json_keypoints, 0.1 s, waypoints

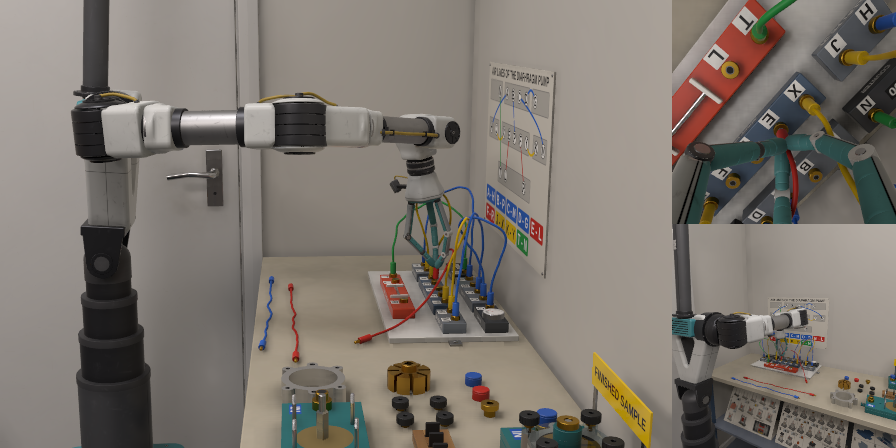R 718 -57 85, 17 3 -99, 97 18 17, 0, tips 0 -3 198, 6 4 201, -7 2 201. Base. Camera 351 -1933 583, 8 97 -21, 100 -8 0
{"arm": {"points": [698.0, -60.6, 203.0, 708.5, -58.6, 83.1, 727.8, -55.0, 86.5], "thumb": [0.0, -2.7, 198.3], "index": [5.9, 4.0, 201.3], "middle": [-7.5, 2.3, 201.2]}, "base": [0.0, 0.0, 0.000]}

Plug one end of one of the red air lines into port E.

{"arm": {"points": [694.5, -59.0, 188.7, 704.9, -57.4, 68.7, 725.1, -53.6, 72.3], "thumb": [0.0, 2.0, 196.8], "index": [-8.2, -4.9, 195.3], "middle": [7.4, -4.5, 195.2]}, "base": [0.0, 0.5, 0.000]}
